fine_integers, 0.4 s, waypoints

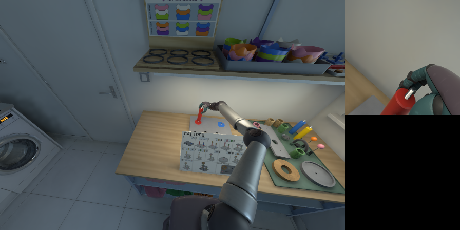R 828 -10 176, 15 27 -95, 93 28 23, 29, tips 15 25 124, 23 69 125, 6 68 125, -10 43 56, -22 42 50. Base. Camera 26 161 862, 72 8 -69, 11 -99 0
82759,-956,17619,-17955,-24869,-4840,2878,1474,2499,12400,2332,6921,12487,598,6835,12474,-1035,4316,5579,-2214,4202,5042,0,0,0

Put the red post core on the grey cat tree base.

82506,-456,17412,-17960,-24826,-4468,1380,1762,5493,11305,2162,5513,12086,555,5454,11979,-1071,4263,5561,-2173,4202,5031,2,-24,0
